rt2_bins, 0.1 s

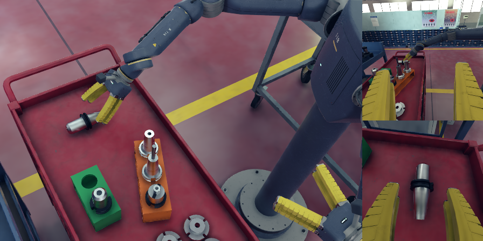R 876 11 981, 64 38 -67, 51 -86 -1, 87. L 347 428 1255, 56 -83 -7, -82 -56 8, 110. Camera 718 805 2022, -11 -58 -80, -99 5 10

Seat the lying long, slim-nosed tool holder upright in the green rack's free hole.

0 131 130 123 128 128 128 55 128 128 128 128 128 128 0
